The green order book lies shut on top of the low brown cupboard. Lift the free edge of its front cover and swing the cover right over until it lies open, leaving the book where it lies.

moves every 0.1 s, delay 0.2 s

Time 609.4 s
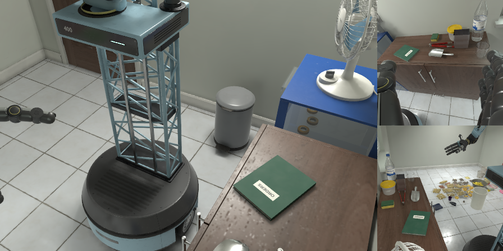C541 R417621373590539478468523408152t500408676i530590678m500590678r470590678e382503455

hold
R506502503502501500500t500503500i500497500m500497500r500497500
R515504508506503500500t500507500i500493500m500493500r500493500
R525507513510504500500t500510500i500490500m500490500r500490500
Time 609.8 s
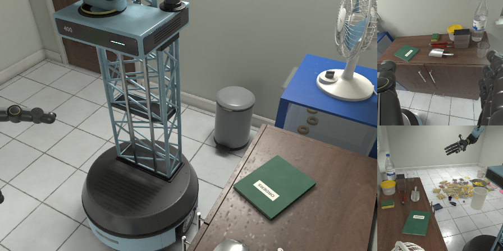C541 R417621373590539478468523408152t500408676i530590678m500590678r470590678e382503455

R530509517511504500500t500510499i500490499m500490499r500490499
R533511518510504500500t500509499i500490499m500490499r500490499
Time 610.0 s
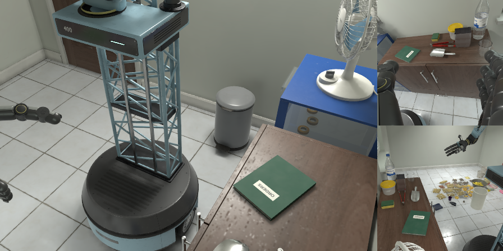C541 R421622375589540478465528411148t500413677i530584679m500584679r470584679e383502455

R535511519510504499500t500507500i500490500m500490500r500490500
R539512521510504499500t500506500i500490500m500490500r500490500
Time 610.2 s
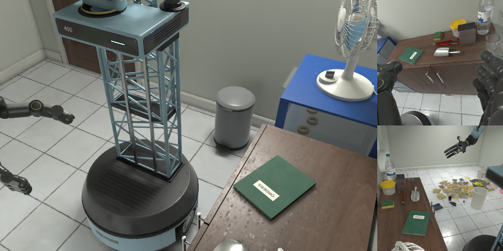C541 R427624379588542479463535414134t500420676i530577678m500577678r470577678e386500456

R541514522510504500500t500507500i500490500m500490500r500490500e519493499
R542515523510504500500t500507500i500489500m500489500r500489500e521494498
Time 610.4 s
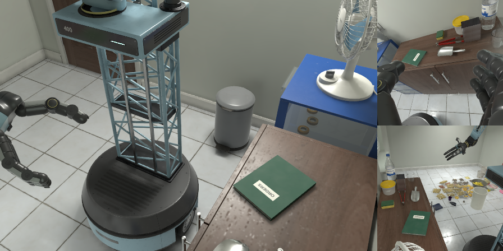C541 R435626383588542479461541418124t500423676i530571678m500571678r470571678e388499456

R544515523510505500500t500508499i500489500m500489500r500489500
R545516524510505500500t500508499i500489500m500489500r500489500
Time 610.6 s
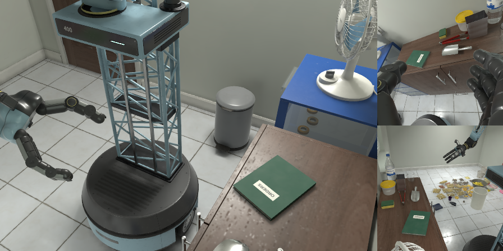C541 R443629387588544479458547422114t500427676i530565678m500565678r470565678e392498456

R545517525510504500500t500509499i500489500m500489500r500489500
R547519525510504500500t500509500i500489500m500489500r500489500
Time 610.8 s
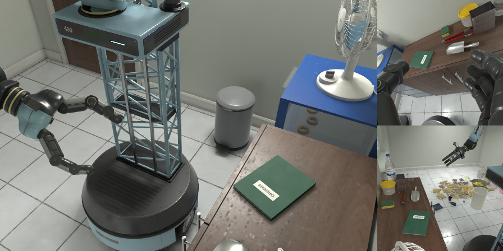C541 R453633392587545479455553428102t500432676i530558678m500558678r470558678e396497455

R548520525510505500500t500510500i500488500m500488500r500488500
R548520526510505500500t500511500i500495500m500495500r500495500e521504489
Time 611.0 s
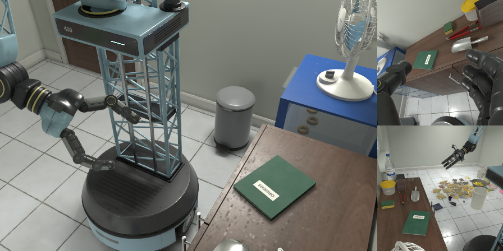C541 R462636397586546480454558433091t500437676i530551678m500551678r470551678e399497454

R547519526510505500500t500510500i500495500m500495500r500495500
R547520525510505500500t500510500
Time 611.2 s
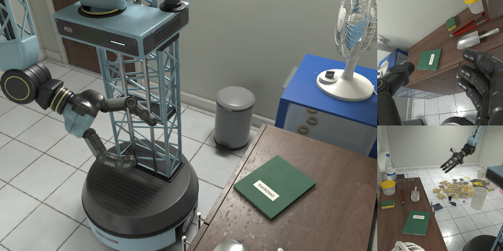C541 R472641402586548480451563439078t500442676i530544678m500544678r470544678e402498452

R546522525510505500500t500510500
R545522525509505501500t500506500i500496500m500496500r500496500
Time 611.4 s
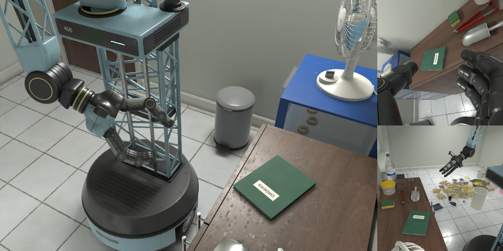C541 R482645407585549481449567445071t500448676i530543678m500543678r470543678e407499449

R544522524509505501500t500501500i500499500m500499500r500499500
R543522524510506500500t500502500
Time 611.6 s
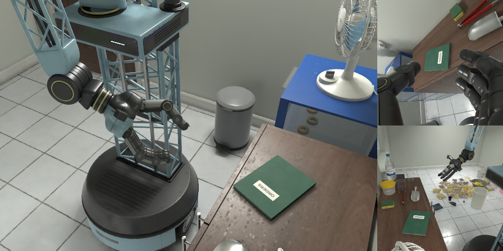C541 R491650413584550481448571452064t500454676i530541678m500541678r470541678e411502446

R542523523510506500500t500506500i500498500m500498500r500498500e531519481
R540522522509506500500t500513498i500494499m500494499r500494499e534519483
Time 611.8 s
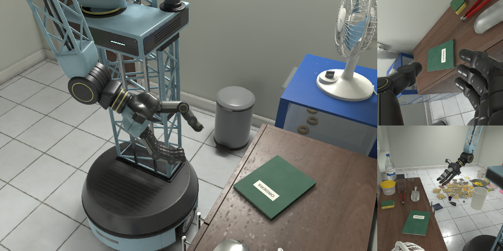C541 R500654418583552482445573459062t500455676i530540678m500540678r470540678e416505442

R539522521509505500500t500501500i500501500m500501500r500501500
R537522520509506500500
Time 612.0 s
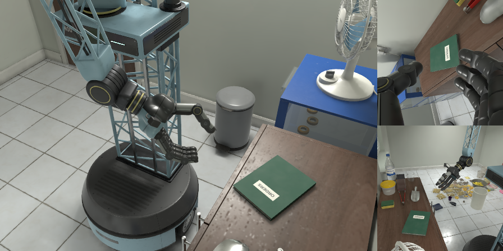C541 R509659422583553482444576467058t500458676i530539678m500539678r470539678e422509438

R535522519509506500500
R534522519509506501500
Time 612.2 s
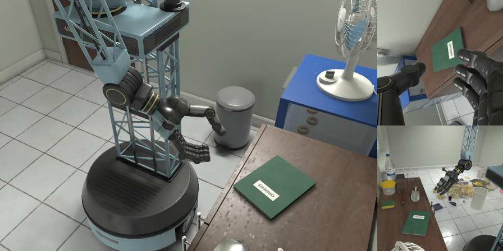C541 R517664427582554483443578474053t500461675i530538678m500538678r470538678e428513435

R532522518509506501500
R529521516509506500500
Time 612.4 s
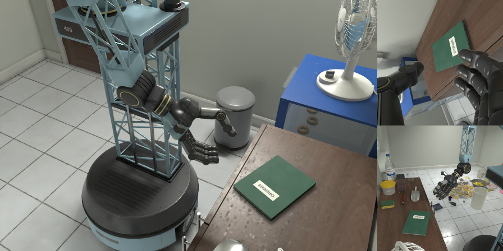C541 R524669430581555483442579482059t500458676i530540678m500540678r470540678e435518432

R527520515509506500500
R526519514509506500500
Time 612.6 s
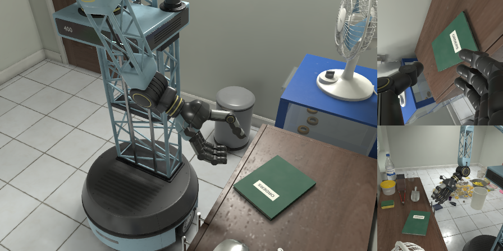C541 R530673434580557483441580489059t500458676i530540678m500540678r470540678e441522430

R524518513509506500500
R521517512509507501500
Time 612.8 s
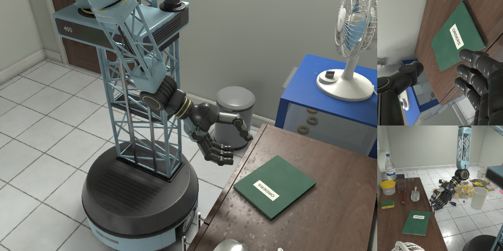C541 R536677437580558483441581497059t500458676i530540678m500540678r470540678e446527428

R519516510509507501500
R518515510509506500500
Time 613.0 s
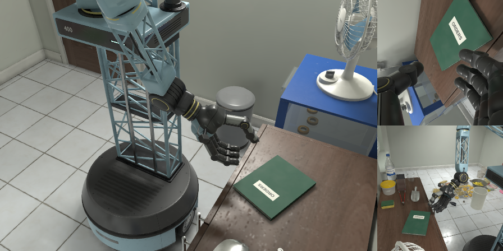C541 R540681439579559484441581505059t500458676i530540678m500540678r470540678e451531426

R515514509509506500500
R513512507509507500500
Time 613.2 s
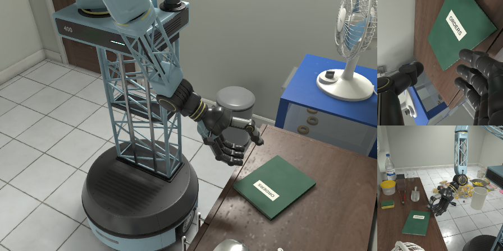C541 R545685442578561484441580513059t500458676i530540678m500540678r470540678e455535426

R512510507509507501500
R509508505509506501500
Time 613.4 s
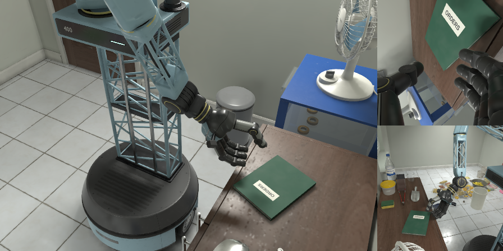C541 R547688443577561484442579521059t500458676i530540678m500540678r470540678e457538425

R506507504509506500500
R504504502506505500500
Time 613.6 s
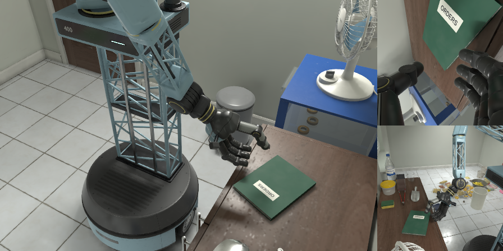C541 R550690445576563484443576529059t500458676i530540678m500540678r470540678e459541424

hold
hold
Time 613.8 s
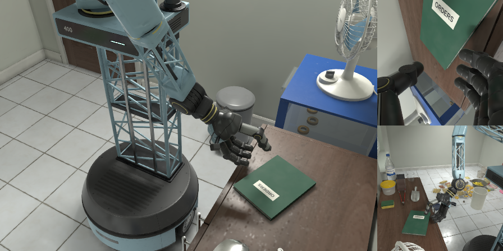C541 R551691445576564485444575536059t500458676i530540678m500540678r470540678e459543423

hold
hold
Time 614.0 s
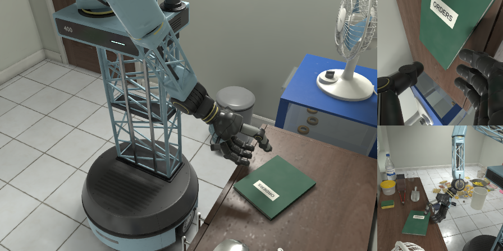C541 R552691445575564485444574537059t500458676i530540678m500540678r470540678e459543423

R500502500
R498509497
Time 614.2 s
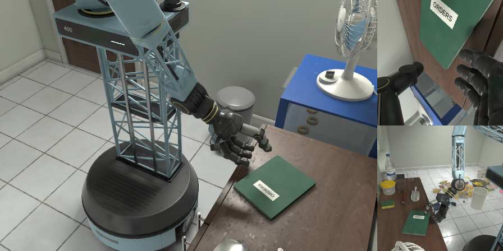C541 R551691445575564485444574537059t500458676i530540678m500540678r470540678e459543423

R497516494
R498516493e494517492
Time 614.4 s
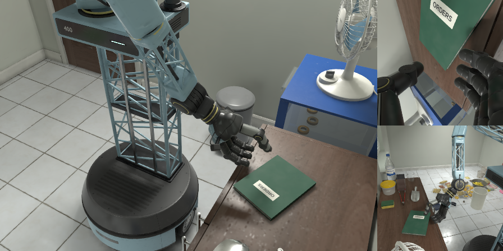C541 R551692445575564485444574537059t500458676i530540678m500540678r470540678e460543423

R502510494e497512495
R504504495
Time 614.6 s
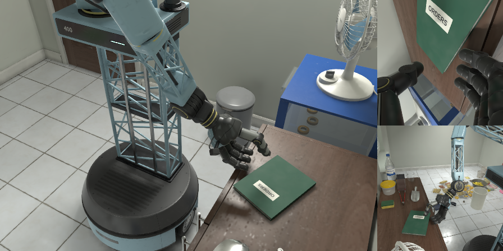C541 R551696444575564485444574537059t500458676i530540678m500540678r470540678e459546422

R504502496
R504499496
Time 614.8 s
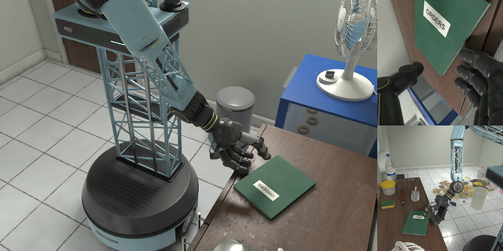C541 R551697442575564485444574537059t500458676i530540678m500540678r470540678e458549421

R503497496
R502494497
